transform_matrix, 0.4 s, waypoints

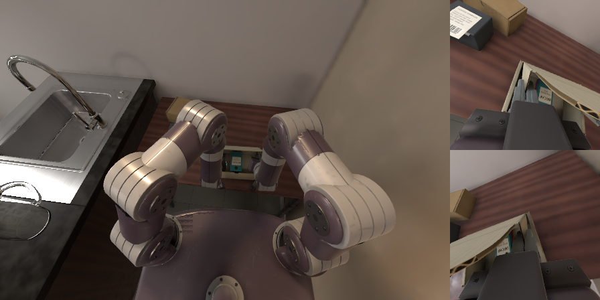R 426 -129 912, 77 -2 -63, -14 -98 -14, 6. L 427 61 911, 77 -2 -64, 11 -98 16, 6. Base. Head 3 57. Camera 12 3 1619, 54 3 -84, 5 -100 0
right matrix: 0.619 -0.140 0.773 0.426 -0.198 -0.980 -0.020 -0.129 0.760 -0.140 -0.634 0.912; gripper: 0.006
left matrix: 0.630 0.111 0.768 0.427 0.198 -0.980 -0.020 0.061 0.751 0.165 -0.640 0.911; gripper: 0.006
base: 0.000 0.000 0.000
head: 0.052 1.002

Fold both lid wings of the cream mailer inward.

right matrix: 0.619 -0.106 0.778 0.427 -0.156 -0.988 -0.010 -0.129 0.770 -0.116 -0.628 0.912; gripper: 0.031
left matrix: 0.633 0.103 0.767 0.428 0.185 -0.982 -0.021 0.060 0.751 0.156 -0.641 0.910; gripper: 0.000
head: 0.053 1.001
